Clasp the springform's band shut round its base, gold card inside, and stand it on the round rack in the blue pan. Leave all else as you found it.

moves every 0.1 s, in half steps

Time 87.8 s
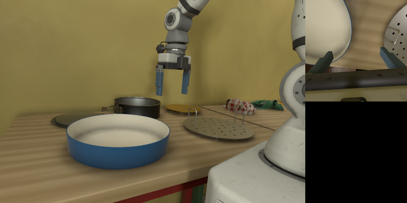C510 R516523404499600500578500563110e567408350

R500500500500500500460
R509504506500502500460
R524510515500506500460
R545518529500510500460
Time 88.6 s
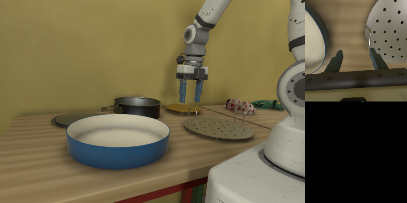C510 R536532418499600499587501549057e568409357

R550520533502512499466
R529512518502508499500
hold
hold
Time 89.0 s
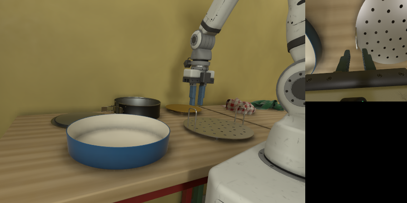C510 R541534421500600500589500545028e569410361

hold
R500502500
R500514500
R501528502
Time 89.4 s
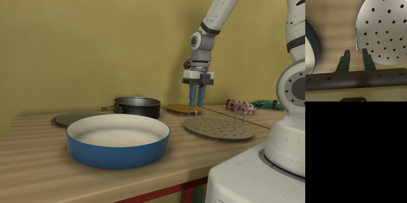C510 R541536421500600500589500545028e568410362

R501546502
R501556502
R500548500
R500530500502500499472
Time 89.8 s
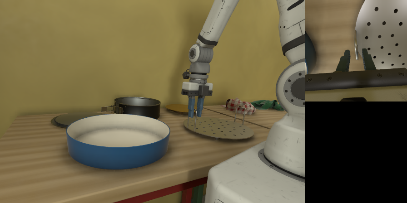C510 R541547421500600500589500545028e565413370

R500514497
hold
hold
R500498500
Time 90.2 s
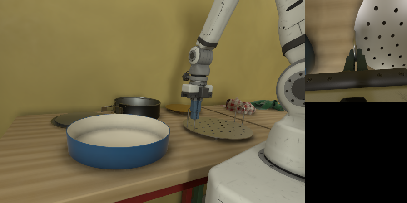C510 R541548421500600500589500545005e564414371

hold
R500496500500498500500
R498482497502496499500
R492464489502490496500
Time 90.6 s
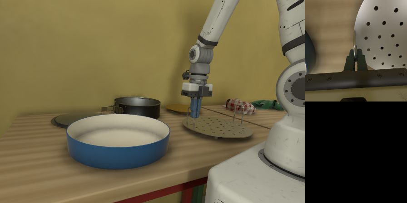C510 R541546421500600500589500546005e565413370

R479446468504470495500
R463436445502452496500
R452436431503440498500
R448442424502434499500
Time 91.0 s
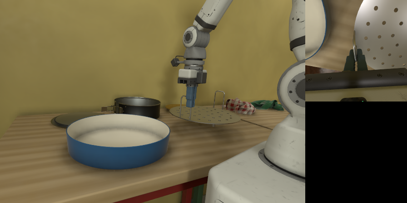C510 R532532408501600502565498576005e568409355

R444454419500430500500
R442468416500430500500
R439482413502432499500
R437494410502432499500
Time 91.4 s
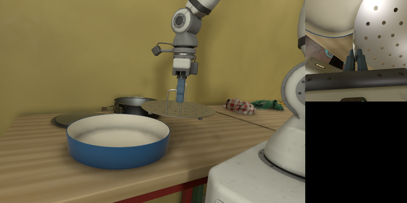C510 R519527390500600502518498598005e572407343

R436500408500432500500
R436500408500432500500
R436498408500432500500
R438498414501434502500
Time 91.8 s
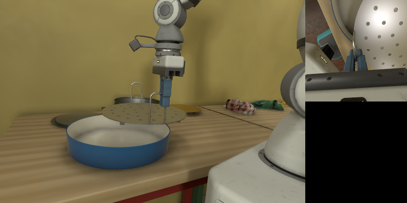C510 R506527370500600502466498594005e571407341

R450500430501448502500
R465500451501464502500
R481498474501482502500
R492498493
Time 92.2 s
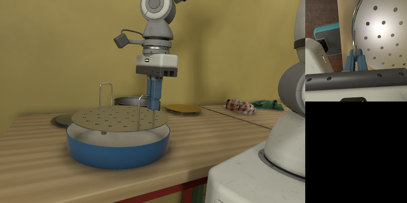C510 R499527361500600502446499584005e567407340

R498498501501500502500
R500498503502500503500
hold
R500498500
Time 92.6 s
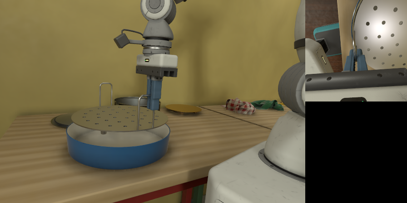C510 R499527361499600502446498584005e567407340

R500502500
R500516503502500503500
R498532504
R496556505
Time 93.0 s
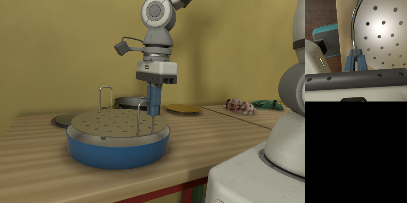C510 R499532361498600502446498584005e564408341

R495574506
R498568504
R500552500502500503500
R500532500
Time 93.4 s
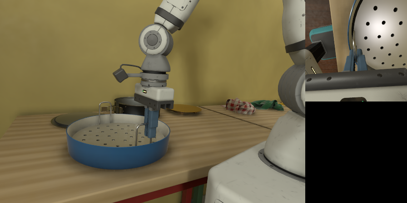C510 R499546362498600502446497584005e551411345

R500516500
hold
hold
hold
R500498500501500502500
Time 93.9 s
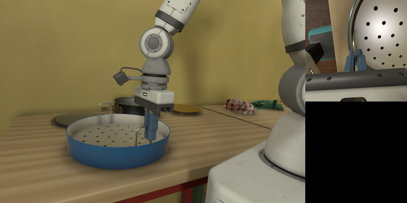C510 R499547362497600503445496584005e550411346

hold
hold
hold
R498500501500500500523
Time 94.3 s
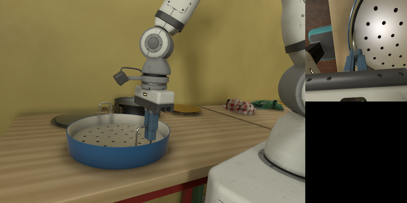C510 R499547362498600502445497584005e550411345

hold
hold
hold
hold
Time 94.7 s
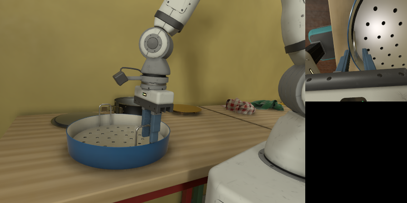C510 R498547362498600502445497584028e550411346

hold
R500494500
R501482502499502498500
R502464506
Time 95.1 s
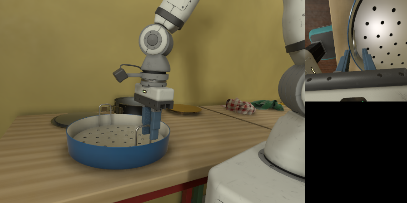C510 R498544362498600502446497584028e551411345

R504444515504502499500
R510438533511506502540
R518456567520512503540
R525478599527518502540
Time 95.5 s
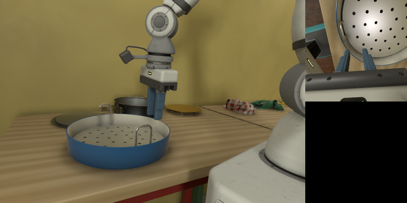C510 R501534373497599513452488587033e562408343

R529492618531522501540
R534496627537522502540
R536498631540522503540
R535496629538524504533
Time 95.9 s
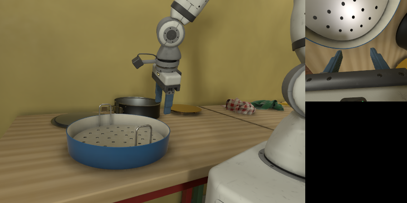C510 R509533400499593538467464587069e562408346

R535496629538524504500
R535496629537524502500
R535496629537522502500
R537496628540522503500
